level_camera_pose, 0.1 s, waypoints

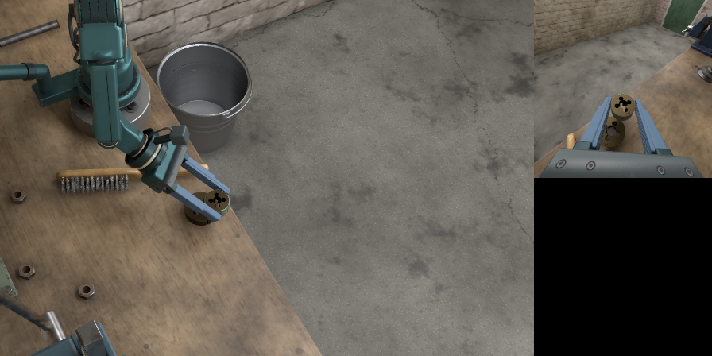R 45 1195 668, 76 61 -21, -26 -1 -97, 41. Camera 1276, 9 85 51, 99 -11 0
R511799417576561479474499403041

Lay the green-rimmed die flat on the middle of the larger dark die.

R506801422576561480474500403031
